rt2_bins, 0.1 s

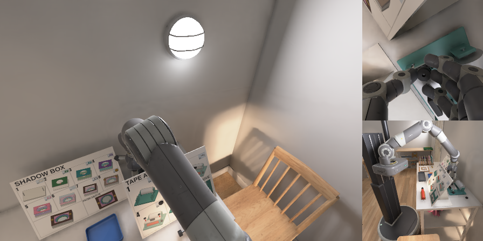R 582 375 95, -1 0 -100, 100 -6 -1, 19, tips 0 -20 175, 30 11 175, 0 23 179, -30 10 175. Base. Camera 25 155 937, 77 -1 -64, -1 -100 0

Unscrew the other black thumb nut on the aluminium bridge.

0 128 128 128 127 128 173 247 128 128 128 128 128 128 128 128 128 128 128 128 128 128 128
